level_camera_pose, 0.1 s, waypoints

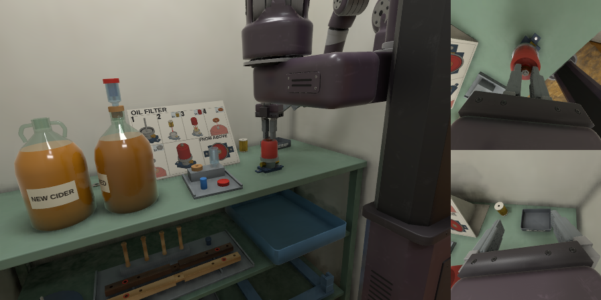R 286 149 1160, -54 58 62, 75 0 66, 94. L 158 221 931, 0 100 -1, 78 0 -63, 20. Base. Camera 361, -2 28 96, 100 6 0
R571537540446558562575500566094 L539555483500600499578500437020 B500500500

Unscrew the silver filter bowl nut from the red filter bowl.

R571537540446557562575500566094 L539555483499600500514500401020
